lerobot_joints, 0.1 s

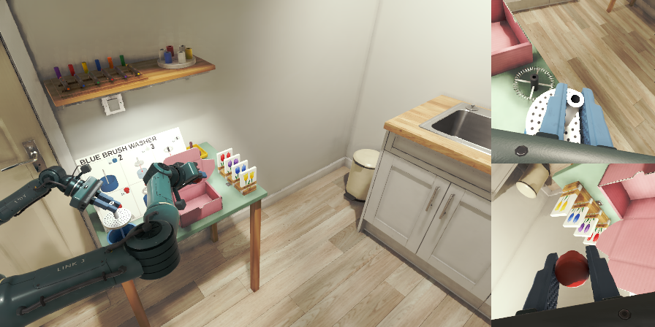R joints 91 29 -102 85 -139 48 -154, 680 -104 278, 80 13 -59, -53 63 -57, 28. L joints 13 28 -18 116 -121 66 -27, 468 92 196, 44 -70 -56, -85 -53 1, 14. Torso joints 483. Base. Camera 154 -716 900, 64 50 -58, 61 -79 -1
{"right_j1.pos": 90.7, "right_j2.pos": 29.1, "right_j3.pos": -101.5, "right_j4.pos": 84.7, "right_j5.pos": -139.3, "right_j6.pos": 48.4, "right_j7.pos": -154.3, "right_grip.pos": 26, "left_j1.pos": 13.2, "left_j2.pos": 27.8, "left_j3.pos": -18.2, "left_j4.pos": 116.0, "left_j5.pos": -120.8, "left_j6.pos": 65.6, "left_j7.pos": -26.7, "left_grip.pos": 13, "t1.pos": 483.1, "forward.pos": 0.0, "left.pos": 0.0, "turn_left.pos": 0.0}

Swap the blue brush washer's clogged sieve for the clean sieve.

{"right_j1.pos": 90.7, "right_j2.pos": 29.1, "right_j3.pos": -101.5, "right_j4.pos": 84.7, "right_j5.pos": -139.3, "right_j6.pos": 48.4, "right_j7.pos": -154.3, "right_grip.pos": 17, "left_j1.pos": 12.1, "left_j2.pos": 27.7, "left_j3.pos": -18.5, "left_j4.pos": 114.8, "left_j5.pos": -120.9, "left_j6.pos": 64.0, "left_j7.pos": -28.3, "left_grip.pos": 6, "t1.pos": 483.0, "forward.pos": -0.2, "left.pos": -0.1, "turn_left.pos": 0.0}
